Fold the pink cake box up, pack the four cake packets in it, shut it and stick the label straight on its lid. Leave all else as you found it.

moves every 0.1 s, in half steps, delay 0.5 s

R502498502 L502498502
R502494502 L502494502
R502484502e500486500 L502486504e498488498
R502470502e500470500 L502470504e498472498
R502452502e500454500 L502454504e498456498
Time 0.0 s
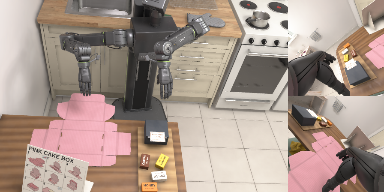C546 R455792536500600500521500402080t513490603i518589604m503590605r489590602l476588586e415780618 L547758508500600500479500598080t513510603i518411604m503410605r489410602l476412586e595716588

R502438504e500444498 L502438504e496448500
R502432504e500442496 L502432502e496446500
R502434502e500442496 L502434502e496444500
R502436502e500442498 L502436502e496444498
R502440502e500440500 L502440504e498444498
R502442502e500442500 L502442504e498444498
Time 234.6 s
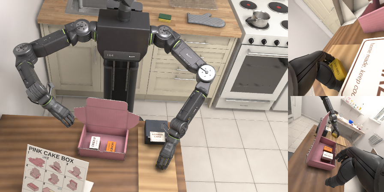C546 R437784475507598516592500460060t512503605i517575605m503575605r490576602l477578591e380748542 L557828452495599489545512589069t513498605i518414605m503418605r489417602l477420590e604750533

hold
L500460502e508474500
L500424502e518454507
L496394502500502500500e521440509
L488390503500508500500e516440505
L468404502500524500500
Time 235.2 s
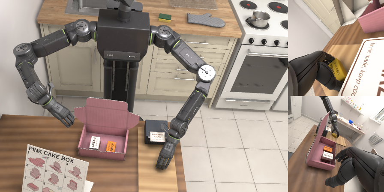C546 R437784475507598516592500460060t512503605i517575605m503575605r490576602l477578591e380748542 L557828452495599489545512588069t513498605i518414605m503418605r489418602l477420589e604750533

L444426503502540500500
L420448501502556502500
L404464500504566502500
L394472500504572502500
L390476504504574504500
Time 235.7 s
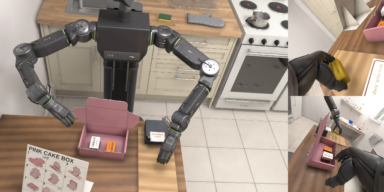C546 R437784475507598516592500460060t512503605i517575605m503575605r490576602l477578591e380748542 L556812452495599489547512588069t514498605i518414605m503418605r489418602l477420589e607742534

L387480511502574504500t499481500i500507502m501507500r500504501
L387488519502570504500
L386498529502564504500e425528452
L384508539502558502500e422524455
L383518551502554502500t500480499i499507502m500506500r500502500e424524462
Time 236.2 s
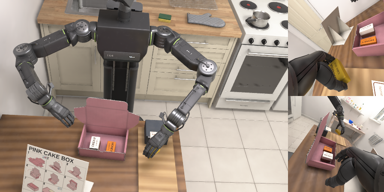C546 R437784475507598516592500460060t512503605i517575605m503575605r490576602l477578591e380748542 L539803452491599495577510563069t514498605i518414605m503418605r489418602l477420589e602739528

L380524559500550502500e424526466
L382528563502548502500e422526469
L386528563502546502500
L419520547502534502500
hold
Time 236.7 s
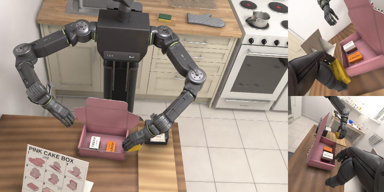C546 R437784475507598516592500460060t512503605i517575605m503575605r490576602l477578591e380748542 L518802456488599501596511525070t513499605i518414605m503419605r489418603l477420589e588746519

hold
hold
hold
hold
L496524504
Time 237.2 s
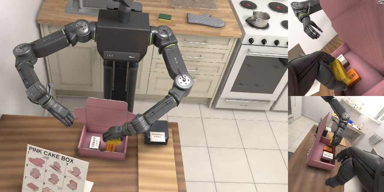C546 R436785475507598516592500460060t512503605i517575605m503575605r490576602l477578591e380748542 L494807468488599506599512491070t513499605i517414605m503419605r489418602l477420589e573751513

L494548504
L496568504
L498570504
L500560504
L502546504t500485500i500504501m501505500l500501501
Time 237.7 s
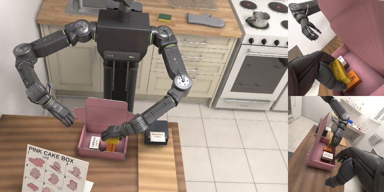C546 R437784475507598516592500460060t512503605i517575605m503575605r490576602l477578591e380748542 L493808469488599507599513489070t513499605i517414605m503419605r489418602l477420589e572751512

L502526502t500495500i500501500m500502500r500501500l500500501
L502512502t500501500i500499500m500499500r500499500l500499500
Lt500501500m500498500r500498500
Lt500501500m500497500r500497500l500497499
Lt500501500i500499500m500497500r500497500l500497498
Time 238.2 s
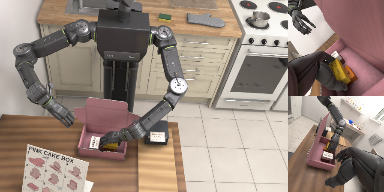C546 R436784475507598516592500460060t512503605i517575605m503575605r490576602l477578591e380748542 L492820469488599507599513490070t513499605i517414605m503419605r489418602l477420589e568758513

Lt500506500m500495500r500495500l500495497
Lt500508500i500498500l500493497
Lt500506499l499494497
hold
Li500499500
Li500498499
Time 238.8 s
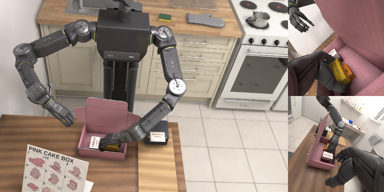C546 R436784475507598516592500460060t512503605i517575605m503575605r490576602l477578591e380748542 L492823469488599507599513490076t513502604i517412605m503415606r489415602l477419589e567761514

hold
Li500499500
hold
hold
R529482526504510498500 L502466502i500501501e504478492
R557464547508518494500 L502436502i500502501e517458491
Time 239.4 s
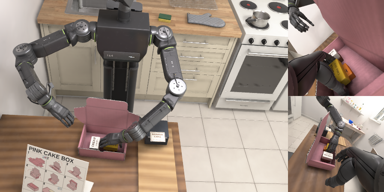C546 R436784475507598516592500460060t512503605i517575605m503575605r490576602l477578591e380748542 L492823469488599507599513490080t513509603i517412604m503412606r489412602l477413586e567761514

R576454569512524493500 L502408502
R580458579510524493500 L506400506500498498500t500493501i500502501m500502500r500502500l500502501
R571476584508522494500 L525398515506486496500t500491501i500507501m500508500r500508500l500506503
R555496583506516496500 L549400525512472495500i500512501m500511500r500511500l500508504
R536506562504510498500 L568402534518460493500t500494500m500510500r500509500e591428525
R520504537 L576402538520456493500t500496500i500502499m500504500r500504500l500502501e592426533
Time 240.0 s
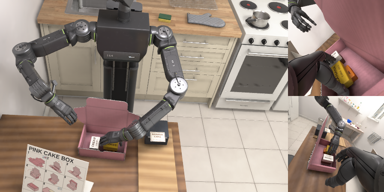C546 R441782479509598518589500455060t512503605i517575605m503575605r490576602l477578591e379747543 L492817469488599507599513490080t513509603i517412605m503412606r489412602l477413586e568758513

L580402541522454493500t500498500m500500499r500502500l500503501e590422541
L580404541522454493500t500492501i500502500m500502500e585428547
R502500502 L576410544522456493500t500499500i500502500m500501500e577430553
L565422552520458493500e569444554
L540452564514468495500l500501501e553456547
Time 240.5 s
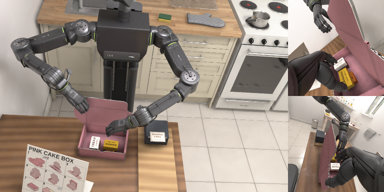C546 R453778494514597521583500444060t512503605i517575605m503575605r490576602l477578591e375745548 L499797473490599511599509505063t513499604i517424606m503423606r489422602l477420590e580745514

L514482575510476497500
L499500560
Ll500499500
L497502514
hold
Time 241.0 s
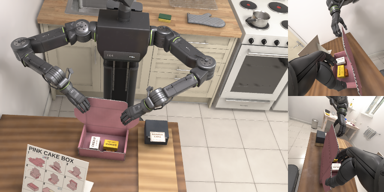C546 R454779494514597521583500444060t512503605i517575605m503575605r490576602l477578591e375745549 L514779481490597521593502536059t513496605i517425605m503424605r489424602l477423591e597730524

hold
hold
R504524502500494500500 L496524504500506500500
R508548500500488500500 L492548504500512500500
R512558497500476498500 L488558497500524500500
